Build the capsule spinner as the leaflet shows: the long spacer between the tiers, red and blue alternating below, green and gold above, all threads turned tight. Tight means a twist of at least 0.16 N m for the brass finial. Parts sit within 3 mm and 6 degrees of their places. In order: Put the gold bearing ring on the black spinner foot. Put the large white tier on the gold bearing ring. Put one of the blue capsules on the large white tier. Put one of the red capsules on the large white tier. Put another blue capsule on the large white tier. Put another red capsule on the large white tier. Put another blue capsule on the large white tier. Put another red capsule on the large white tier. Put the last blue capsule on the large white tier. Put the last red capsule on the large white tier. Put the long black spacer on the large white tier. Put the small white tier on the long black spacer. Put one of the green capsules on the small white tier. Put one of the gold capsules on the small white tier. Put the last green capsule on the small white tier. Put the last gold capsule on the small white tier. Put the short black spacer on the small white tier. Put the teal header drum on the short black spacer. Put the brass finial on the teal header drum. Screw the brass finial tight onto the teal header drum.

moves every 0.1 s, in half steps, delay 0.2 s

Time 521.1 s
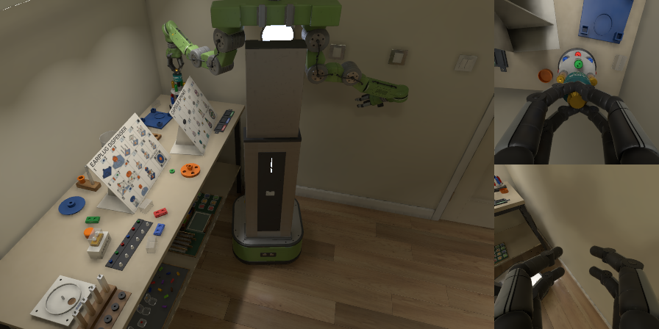C540 R667747688449554567580500560040t518472647i518528646m482528646r482472647e628683643 L392723746500600500404500527000t521501644i518492646m482500643r482509646e440679689

L501498496502532501500r500462474
L500498497500522500500t498480487
Li500539474
Lm500528480
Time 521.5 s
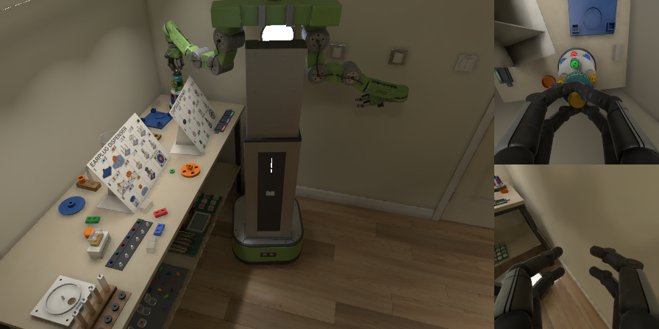C540 R667747687449554567580500560040t518472647i518528646m482528646r482472647e628683643 L392723746500600500411500546000t521500644i518491646m482501643r482509647e440680689

hold
Li500538474m500527480r500462474
L497498497500494500500t497490493i500527484m500516489r500473484
L497498497500488500500t497510500i500503496m500493500r500497496
L497498497500490500500t498519502i500485500m500476504r500515500
Lt498526503i500483501m500472504r500517500
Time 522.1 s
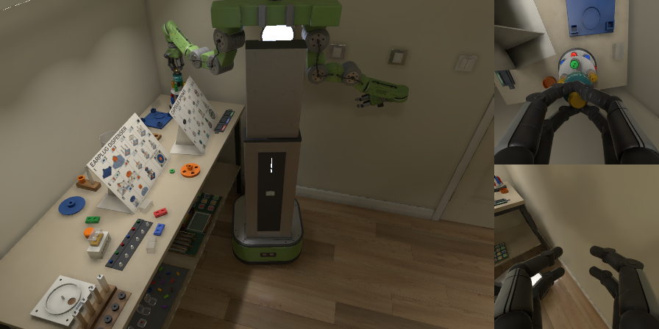C540 R667747688449554567580500560040t518472647i518528646m482528646r482472647e628683643 L392723746500600500410500544000t521500644i518491646m482500643r482509647e440679689

Lt498527504m500472504r500518502
Lt498515501m500486501r500510501
L501500498t499503500i500497500m500497500r500503500
Lt500497500m500503500
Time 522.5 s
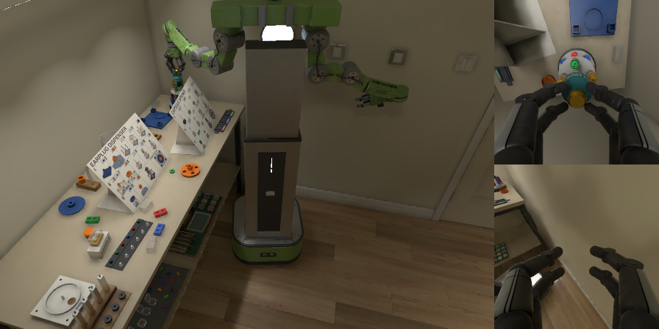C540 R667747687449554567580500561040t518472647i518528646m482528646r482472647e628683643 L392723746500600500409500542035t519528647i518476647m482473647r482525647e440679689

hold
hold
L500492497t500499500
L500482497
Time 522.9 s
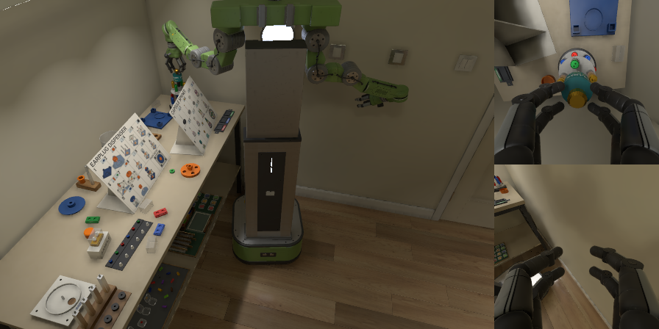C540 R667747688449554567580500560040t518472647i518528646m482528646r482472647e628683643 L392723746500600500409500542036t519527647i518474647m482473647r482526646e440679689

L497466497503500500500
L491452498503502500500
L480438499507504498500
L470430501508508496500
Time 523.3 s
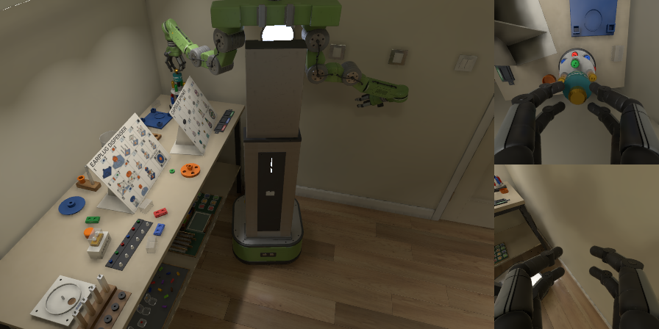C540 R667747688449554567580500560040t518472647i518528646m482528646r482472647e628683643 L392718746500600501409500542036t518526647i518474647m482474647r482526646e439676689

L461426503511510496500e470434501
L458430504511510496500
L465444502511508496500
L478466498507506498500
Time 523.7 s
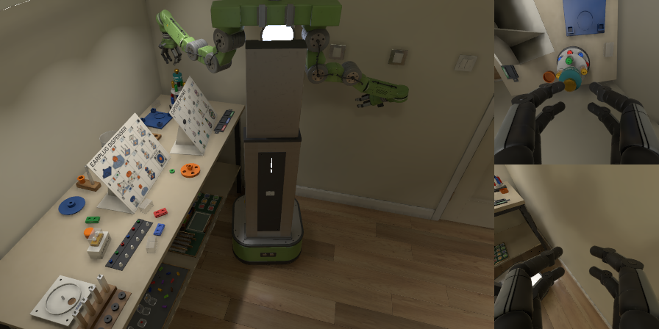C540 R667747688449554567580500561040t518472647i518528646m482528646r482472647e629682643 L385704747503600507412499547036t518526647i518474647m482474647r482526646e433663690

L490482499
L498494499
hold
hold
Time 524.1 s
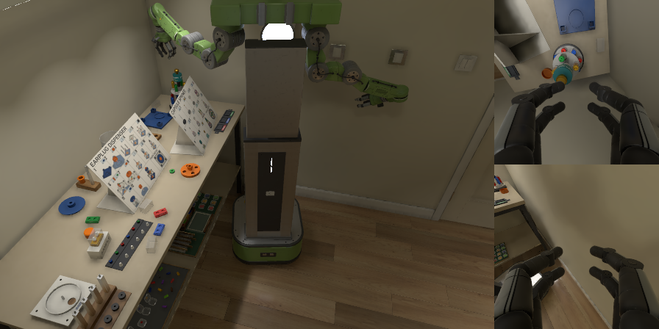C540 R667747687449554567580500561040t518472647i518528646m482528646r482472647e628682643 L381698748504599510413499550036t518526647i518474647m482474647r482526646e431660690

L500498497
hold
hold
hold
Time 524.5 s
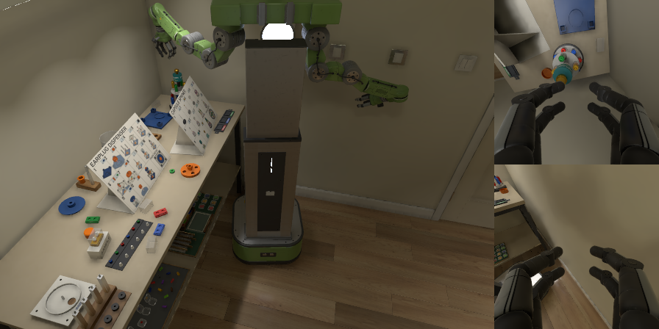C540 R667747688449554567580500560040t518472647i518528646m482528646r482472647e628682643 L381698748504599510413498550036t518526647i518474647m482474647r482526646e431660690

hold
hold
hold
hold
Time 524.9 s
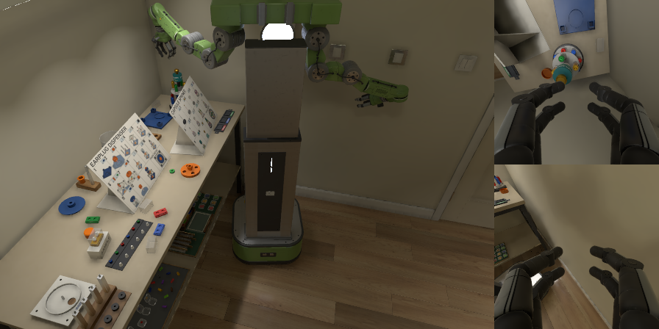C540 R667747688449554567580500560040t518472647i518528646m482528646r482472647e628682643 L381698748504599510413498550036t518526647i518474647m482474647r482526646e431660690

hold
hold
hold
hold
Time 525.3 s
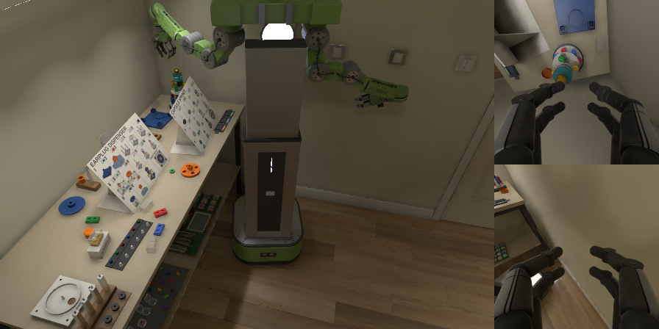C540 R667747688449554567580500560040t518472647i518528646m482528646r482472647e628682643 L381698748504599510413498550036t518526647i518474647m482474647r482526646e431660690

done
